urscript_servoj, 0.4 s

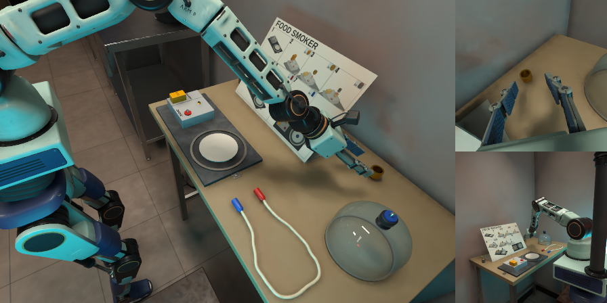R joints 15 65 -24 73 -30 -12 -129, 751 -423 87, 68 -46 -57, -55 -84 1, 62. Torso joints 438. Base. Camera 204 -604 586, 37 56 -74, 86 -51 4
servoj([0.2671, 1.1325, -0.4167, 1.2682, -0.5322, -0.2110, -2.2481])
rq_move(140)
set_torso([0.438])
set_base([0.000, 0.000, 0.0000])

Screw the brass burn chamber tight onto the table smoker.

servoj([0.3977, 1.2017, -0.2295, 1.0694, -0.7084, -0.1172, -2.2355])
set_base([0.000, 0.000, 0.0001])
